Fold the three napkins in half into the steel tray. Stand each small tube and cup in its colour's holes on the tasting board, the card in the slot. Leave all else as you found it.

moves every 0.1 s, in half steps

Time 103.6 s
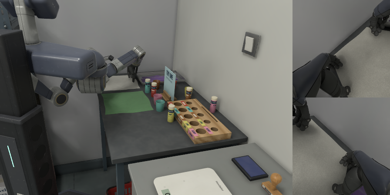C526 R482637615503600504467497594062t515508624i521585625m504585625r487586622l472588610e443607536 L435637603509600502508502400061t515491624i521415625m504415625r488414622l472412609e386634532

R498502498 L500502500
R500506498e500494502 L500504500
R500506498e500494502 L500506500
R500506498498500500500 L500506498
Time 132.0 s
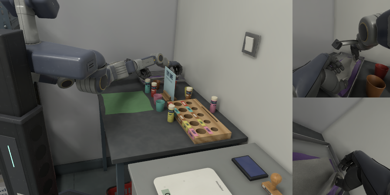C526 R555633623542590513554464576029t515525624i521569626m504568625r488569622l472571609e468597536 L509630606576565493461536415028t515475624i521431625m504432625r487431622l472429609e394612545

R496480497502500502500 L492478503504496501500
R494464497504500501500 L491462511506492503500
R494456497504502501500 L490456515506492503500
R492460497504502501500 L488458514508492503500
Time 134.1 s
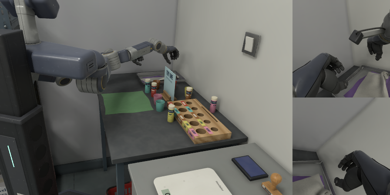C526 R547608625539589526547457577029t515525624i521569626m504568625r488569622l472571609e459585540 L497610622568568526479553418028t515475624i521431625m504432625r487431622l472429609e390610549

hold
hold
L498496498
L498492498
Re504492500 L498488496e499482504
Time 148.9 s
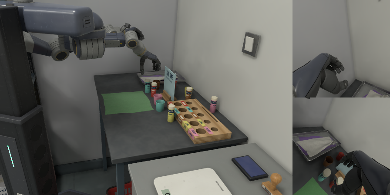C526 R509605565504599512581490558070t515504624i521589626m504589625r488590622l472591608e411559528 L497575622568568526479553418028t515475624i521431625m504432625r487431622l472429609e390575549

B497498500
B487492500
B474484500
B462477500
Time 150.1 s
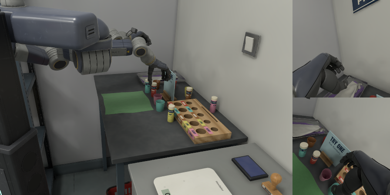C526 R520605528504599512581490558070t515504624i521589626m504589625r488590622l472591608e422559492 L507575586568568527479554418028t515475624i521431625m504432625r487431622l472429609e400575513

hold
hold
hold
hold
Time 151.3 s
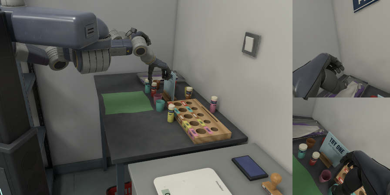C526 R521604528505599513582488557070t515504624i521589626m504589625r488590622l472591608e422561492 L507575586568568527479553418028t515475624i521431625m504432625r487431622l472429609e400575513

R519476494506510497500e512548497
R519472492507512495500e521558493
R517468494509514495500e521566487
R512466497511514495500e526574483
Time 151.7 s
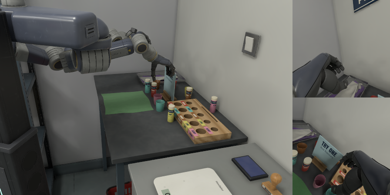C526 R525598528510598518586483548070t515504624i521589626m504589625r488590622l472591608e426573490 L507575586568568527479553418028t515475624i521431625m504432625r487431622l472429609e400575513

R502466500512510497500e532580478
R492470503510508497500e535586470
R480480504508508497500e540586461
R468492506506506499500e543584452
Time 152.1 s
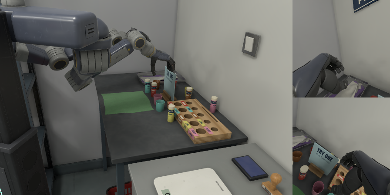C526 R524592529514596524589477540070t515504624i521589626m504589625r488590622l472591608e433591483 L507575586568568527479553418028t515475624i521431625m504432625r487431622l472429609e400575513

R454504506504504501500e546580444
R446518503502502504500e545574438
R437534500499502506500e546568434
R433546492495502509500e546560432
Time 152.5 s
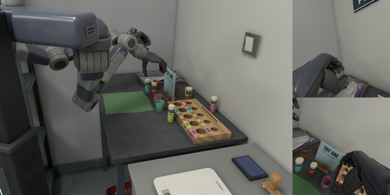C526 R513596530513596524590478538070t515504624i521589626m504589625r488590622l472591608e443608469 L507575586568568527479553418028t515475624i521431625m504432625r487431622l472429609e400575513

R432558484491502509500e542550430
R431564476489502509500e538540431
R434566468487502512500e534532433
R439566463487502512500e529526438
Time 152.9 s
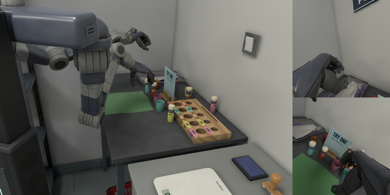C526 R498610525507598517592488537070t515504624i521589626m504589625r488590622l472591608e452618453 L507575586568568527479553418028t515475624i521431625m504432625r487431622l472429609e400575513

R447562460487504510500e525520445
R453552461487504508500e520514453
R461542464489504505500e516508464
R472532471491502505500e511506472
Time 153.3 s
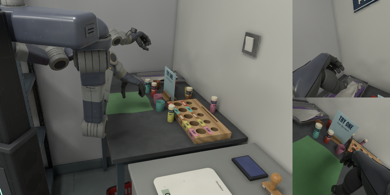C526 R488622516502600508594496535070t515504624i521589626m504589625r488590622l472591608e456621442 L507575586568568527479553418028t515475624i521431625m504432625r487431622l472429609e400575513

R481520478
R491508489496500502500
R496502497
hold
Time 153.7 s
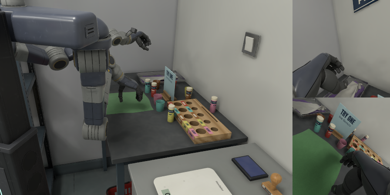C526 R485625513500600504594499535070t515504624i521589626m504589625r488590622l472591608e457622439 L507575586568568527479553418028t515475624i521431625m504432625r487431622l472429609e400575513

hold
hold
hold
L494504499500500504500
L488514499499500508500
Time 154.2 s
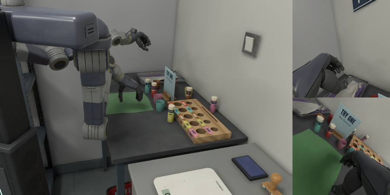C526 R485625513499600504594499535070t515504624i521589626m504589625r488590622l472591608e457622439 L507576586567570527477553418028t515475624i521431625m504432625r487431622l472429609e400575513

L482526502500500514500e500506498
L474538503499502522500e499510494
L470550500497504529500e498510496
L465558496498508532500e494512497
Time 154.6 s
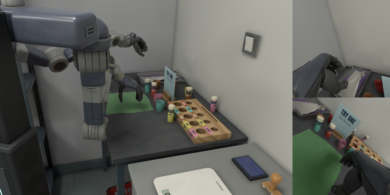C526 R485625513499600504594499535070t515504624i521589626m504589625r488590622l472591608e457622439 L501586587554581524467547418028t515475624i521431625m504432625r487431622l472429609e399577513

L459566491496512535500e494516497
L456568485494518537500e494514497
L453570478493524539500e494514497
L454570469493530539500e495516495
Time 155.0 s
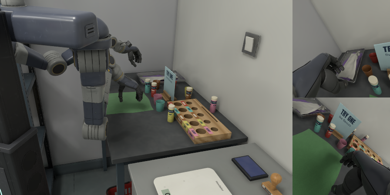C526 R485625513499600504594499535070t515504624i521589626m504589625r488590622l472591608e457622439 L490602583531594514443530423028t515475624i521431625m504432625r487431622l472429609e397581512

L453566463492534537500e495516495
L455558459492540533500e493514495
L458552455491544527500e493512495
L460546454493546523500e493512495
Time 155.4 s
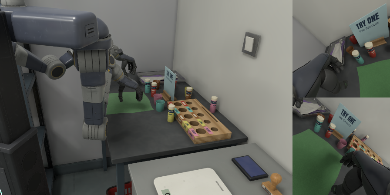C526 R485625513499600504594499535070t515504624i521589626m504589625r488590622l472591608e457622439 L481615573511599502418510444028t515475624i521431625m504432625r487431622l472429609e396585510

L465536458494544517500e494510497
L469528459495542511500e496510497
L473520463497538506500e496510497
L478514470499532504500e498506498
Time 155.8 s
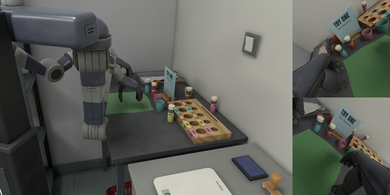C526 R485625513499600504594499535070t515504624i521589626m504589625r488590622l472591608e457622439 L474622565503600497404502471028t515475624i521431625m504432625r487431622l472429609e394589509

L483510478498526502500e500502500
L488506483498518500500
L493504491498508500500
hold
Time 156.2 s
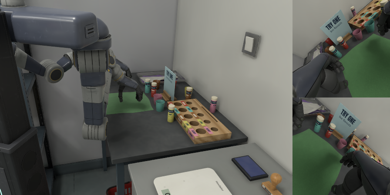C526 R485625513499600504594499535070t515504624i521589626m504589625r488590622l472591608e457622439 L472623563502600496402501482028t515475624i521431625m504432625r487431622l472429609e393590508

L498498498
hold
hold
R498510498 L500510496t500505500i500495500m500494500r500494500l500494500
R498520498 L500522496t500514500i500486500m500486500r500487500l501489500
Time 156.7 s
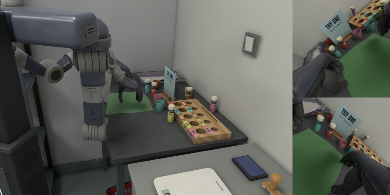C526 R485627513500600504594499535070t515504624i521589626m504589625r488590622l472591608e457622439 L472625562502600496402501482035t515478624i521428626m504428625r487427622l472426609e393590508

R500522498 L500528496t500520500i500481500m500482500r500484500l501483500
R500520498502502500500 L500526498t500515500m500486500r500485500
R498522498 L500526496
R498522498 L500526496502502500500m500497500l500497499
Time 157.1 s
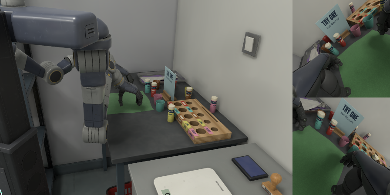C526 R485632513500600505594499534070t515504624i521589626m504589625r488590622l472591608e458622435 L473631562502600496402501482069t515495624i521411626m504412626r487410622l473411609e393591507

R498522498 L500526496
R498520498 L500524496
R498516498 L498518498
R500510498 L498512498
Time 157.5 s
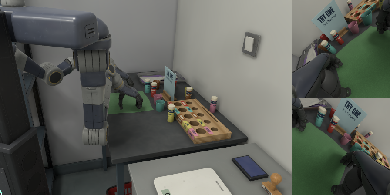C526 R485636513500600505594499534070t515504624i521589626m504589625r488590622l472591608e459622432 L473636562502600496402501483070t515496624i521411625m504411626r487410622l473409609e393592506

R500508498 L498508498
R498508498 L498508498
R498508498 L498508498
R498506498 L500506498
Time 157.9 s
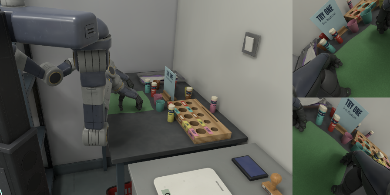C526 R485638513500600505594499534070t515504624i521589626m504589625r488590622l472591608e459623431 L473638562502600496402501483070t515496624i521411625m504411626r487410622l473409609e393593506

R500504498 L500502498
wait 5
R498500498
hold
hold
hold
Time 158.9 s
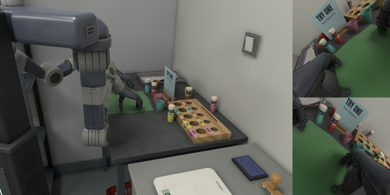C526 R485639513500600505594499534070t515504624i521589626m504589625r488590622l472591608e459623430 L473638562502600496402501483070t515496624i521411625m504411626r487410622l473409609e393593506

R498500500500500498500 L498502498
R498502502 L498504498
R496504502502500498500 L498506498
R498504502 L498504498500500498500
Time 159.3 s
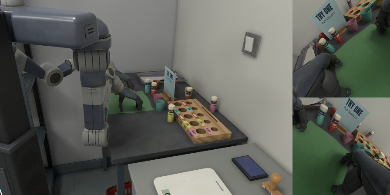C526 R485639514501600505594497534070t515504624i521589626m504589625r488590622l472591608e459623430 L473639562502600496402502483070t515496624i521411625m504411625r487410622l473409609e393593506

R498502500 L498504496
hold
hold
Rt501509500i500493500m500492500r500493500l500492501 Lt500491500i500508500m500508500r500508500l500508501
Rt501512500i500490500m500488500r500489500 Lt500487500i500511500m500512500r500511500l500512501
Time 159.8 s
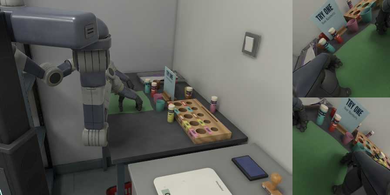C526 R485639514501600505594498534067t514505624i521587626m504587625r488588622l472589609e459622431 L473639562503600496402502483068t515496624i521413626m504412626r487412622l473412609e393593506

R500502498500500498500t501513500i500490500m500488500r500489500l500493500 Li500511500m500512500r500512500
Ri500496500m500495500r500495500l500495500 Lt501489500i500505500m500505500r500505500l499504498
Rt500499500i500496500m500497500r500496500l500495500 Lt501498500r500506500
Rt500504500r500493499l500493500 Lt501490499i500504499m500503499r500506500l500504500
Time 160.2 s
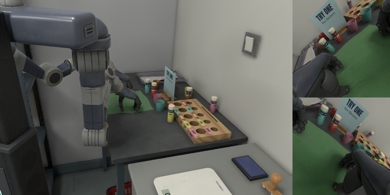C526 R485639514501600505594497534051t515511625i521578626m504577625r488578622l472579609e459623431 L472639562503600496402502483052t515489625i521423626m504422626r487423622l472422609e393593506

Rt500503500r500498499l500499500 Lt501483498i500508499m500505499
Rt500505500 L500504498t501480498i500509499m500506499r500503500l500504500
Rt500506500r500502500 Lt501482498i500508499m500506499r500504500l500505500
Lt501489498i500506499m500506499r500506500l500506500
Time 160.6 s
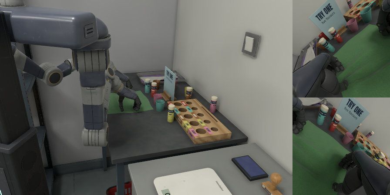C526 R485639514501600505594497534049t514511625i521576626m504575625r488576621l472578609e459623431 L472639562503600496402502483028t515474623i521433624m504428624r487429622l472427609e393593506

Rt501506500 Lt500497500m500505500r500507500l500507500
Rt501504500i500497500r500497500l500496500 Lt500502501i500502501r500506500l500506500
Rt501511499i500494499m500498500r500494500l500493500 Lt500504501i500500501m500503501
Rt501507499i500496499r500494500 Li500500501r500503500l500503500
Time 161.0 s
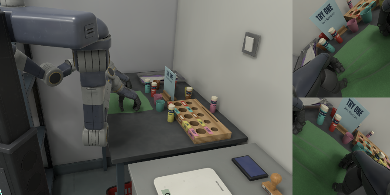C526 R485639514501600505594497534047t515512625i521572626m504575625r488573621l472574609e459623431 L473639562503600496402503483022t516471623i521436625m504432625r487437622l472435609e393593506

Rt501514499i500494499m500496500r500495500l501496500 Li500501500m500503500r500503500l500503500
Rt500503500i500500501m499500500r500503500l501503500 Lt499502501
Rt500503500i500506500m500502500r500507500l500507500
Ri500507500m500503500
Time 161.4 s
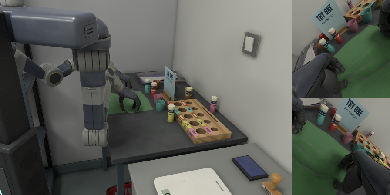C526 R485639514501600505594497534041t515517624i521571625m504574625r488573621l473575609e459623431 L473639562503600496402503483023t515473624i521436625m504434625r487440622l472438609e393593506

Rt500503500i500504500 Lm500502500r500501500l500501500
hold
Rt499504500 Lr500501500l500501500
Lr500501500l500501500
hold
Rt499505500
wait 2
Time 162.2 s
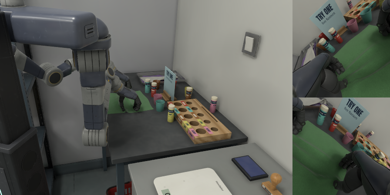C526 R485639514501600505594497534043t515517625i521575625m504575625r488576621l472578609e459623431 L473639562503600496402502483021t515472624i521436625m504436625r487442622l472440609e393593506

R502502500498500502500 Li500501500m500501500
R502502500497500504500t500505499
hold
Lr500501500l500501500
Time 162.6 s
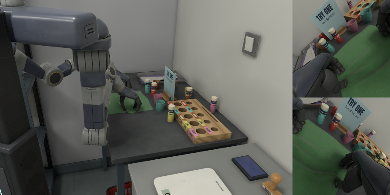C526 R485639514499600504594500534038t515522624i521575625m504575625r488576621l472578609e459622432 L473639562503600496402502483021t515473624i521437625m504437625r487442622l472440609e393593506

Rt500499500
Rt500497501
Rt500502501i500496500m500497501r500496500l500496500
Rt500504500i500495500m500496500l500495500
Rt500505500i500495500m500495500r500495500l500495500
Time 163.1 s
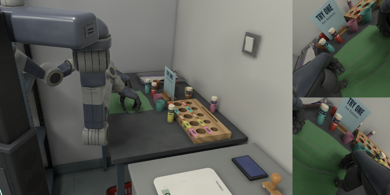C526 R485639514499600504594500534034t515523625i521571625m504573625r488572621l472574609e459622432 L473639562503600496402502483021t515473624i521437625m504437625r487443622l472441609e393593506

Rt500505500i500495500m500495500r500496500l500495500 Li500501500
Ri500496500m500495500r500496500l500496500
Rt500504499i500498500m500499500r500494500l500494500
Rt501511497i500495499m500496499r500494500l501495500 Lt500501500
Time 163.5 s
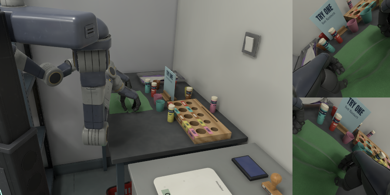C526 R485639514499600504594500534026t515527624i521567625m504570625r488566621l472567609e459622432 L473639562503600496402502483021t515473624i521437625m504437625r487443622l472441609e393593506

Rt501517496i500492498m500495499r500495500l501496500
Rt501515496i500492498m500494499
Rt500508498r500498500l500498500
Rt499500500r500497500l500497500
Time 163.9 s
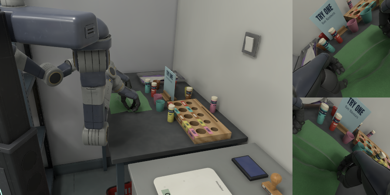C526 R485639514499600504594500534004t516542620i521559623m504565625r488562621l473564609e459622432 L473639562503600496402502483021t515473624i521437625m504437625r487443622l472441609e393593506

R498500498t499496502i500501501
Rt499494502r500498500l500498500
Rt500495502i500502501l500498500
Rt500496501r500499500
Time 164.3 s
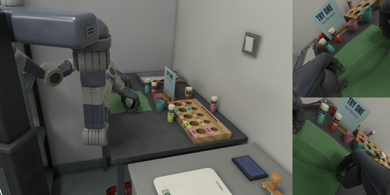C526 R485639514499600504594500534011t515536623i521560625m504565624r488559621l473561609e459622432 L473639562503600496402502483021t515473624i521437625m504437625r487443622l472441609e393593506

Rt500496501r500499500
Rm500499501
Rt500497501i500501501
hold
Rr500499500
Rl500499500
R498502498500500498500
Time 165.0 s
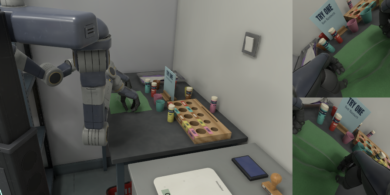C526 R485639514499600504594499534015t515533624i521561626m504564625r488558621l473560609e459622432 L473639562503600496402502483021t515473624i521437625m504437625r487443622l472441609e393593506

R496502499503500490500
R498502498504500485500
R504502500
R510504501
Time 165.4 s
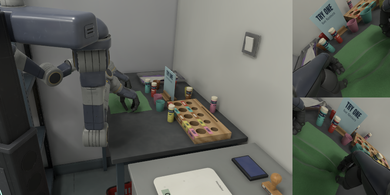C526 R486639514506600506594492534017t515531624i521561626m504564625r488558621l473559609e460623430 L473639562503600496402502483020t515472623i521437625m504437625r487443622l472441609e393593506

R512504503
R512506501
R508506499502502498500
Rt500500499i500505500m500503500r500508500l500507500
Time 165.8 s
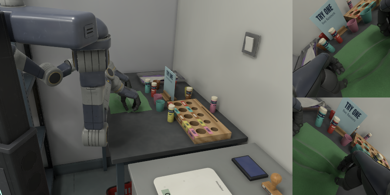C526 R487639515506600506594492534021t515527625i521562626m504564625r488558621l473560609e459623430 L473639562503600496402503483020t515472623i521437625m504437625r487443622l472441609e393593506

hold
Rt500501499r500507500l500507500
Rl500504500
Rt500507500i500494500m500495500r500496500l500495500 Lt500498500i500503500m500501500
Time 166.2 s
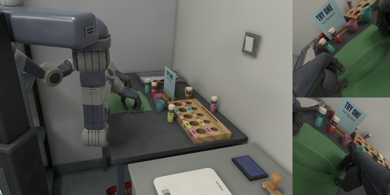C526 R487639515506600507594492534026t515525624i521566626m504566626r488566621l473568609e459623430 L473639562503600496402502483020t515472623i521437625m504437625r487443622l472441609e393593506

Rt500506500l500495500 Lt500494499i500505499m500503500
R504506498498500500500t500501500i500494500m500494500r500496500l500495500 L498502498502500498500t500491498i500506498m500504499
Ri500494500m500494500r500496500l500495500 Lt500491498i500506498m500504499r500501500l500501500
Ri500494500m500494500r500496500l500495500 L498502498r500502500l500502500
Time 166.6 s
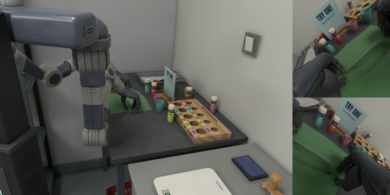C526 R487639515505600506594493534018t515525625i521558626m504558626r488560621l472560609e459623431 L473640562504600497402504483007t516464622i521443623m504441624r487443622l472441609e392594505

R502506498i500493500m500494500r500495500l500495500 L498500498502500498500i500503500m500502500
Ri500493500m500494500r500495500l500495500 Lt500497499r500502500l500502500
Ri500493499m500494500r500495500l500495500 Li500502500m500501500
Ri500494498m500494499r500495500l500494500 Lt500497500i500502500m500501500r500502500l500502500
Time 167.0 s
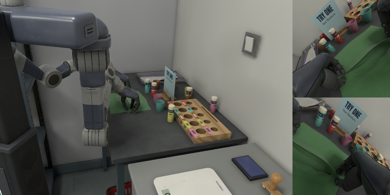C526 R487639515505600506594493534010t515525624i521549625m504551626r488554622l472553609e459623431 L472639562505600498402505483003t516462621i521445624m504443624r487445622l472444609e392595505

Rt500505500m500499499r500493500l500495500
Rt501510499i499497499m500499499r500494500 Lt500497500i500503500m500502500r500502500
Rt501514497i499495498m500499499 L500502498t500496499m500502500l501502500
Rt501516496i499494498m500497499 Li500504499m500502500r500502500
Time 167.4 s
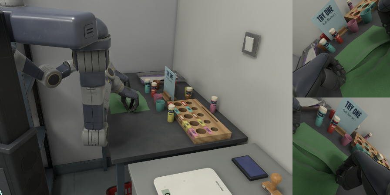C526 R487639515505600506594493534001t515531624i521545624m504548624r488547622l472549609e459623431 L472639562505600498402505483001t516461622i521446624m504445624r487447622l472446610e392595505

Lt500496499i500504499m500502500l500502500
Lm500502500r500502500
Rt501512497m500498499 Lt501495499i500504499l500501500
Rm500498500 Lm500501500l500501500
Lt500494499m500501500r500501500l500501500
Li499505499l500502500
Rt501512497 Lt500494498m500502500r500502500
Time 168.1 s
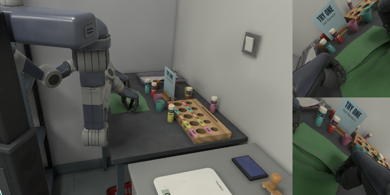C526 R487639515505600506594493534000t515532624i520544624m504546624r488547622l472549609e459623431 L472639562505600498402505482000t516461623i521447625m504447624r487450622l472449610e392595505

Rm500498499 Lt500493498i499506498
Li500506498m500502500l500501500
Lr500501499l500501500
R502502498t501513497 L500502498t501492497i500506498m500502499l500501500
R502498498 L500498498i499507498r500501500
R500494498 L500494498
R498492496 L498492498
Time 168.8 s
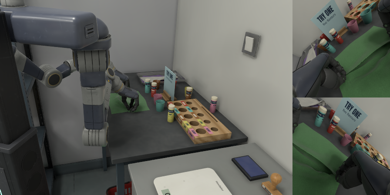C526 R487639515506600506594493534000t515533624i521545624m504545624r488547622l472549609e459623431 L473639562505600498402505483000t515460623i521448626m504449624r487453622l472450610e392595505

R494486497 L498486498t501493498m500501500
R494480497502500498500 L498478498500500498500
R496474497504500498500 L498472498500498496500
R496474499504500498500 L498472498500498496500t501493498m501501500
